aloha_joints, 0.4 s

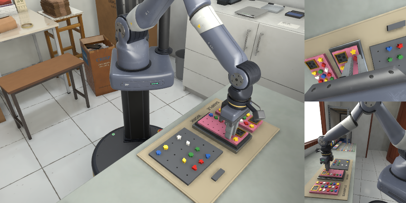R joints -35 56 69 0 55 -4, 504 315 873, 0 0 -100, 64 -77 1, 16. Torso joints 532. Base. Camera 1116 5 1470, -80 6 -59, 8 100 -1
[-0.619, 0.979, 1.208, -0.007, 0.952, -0.073, 0.14, 0.532, 0.000, 0.000, 0.000]

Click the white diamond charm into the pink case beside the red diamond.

[-0.554, 0.903, 1.300, -0.004, 0.932, -0.029, 0.17, 0.533, 0.000, 0.000, 0.000]
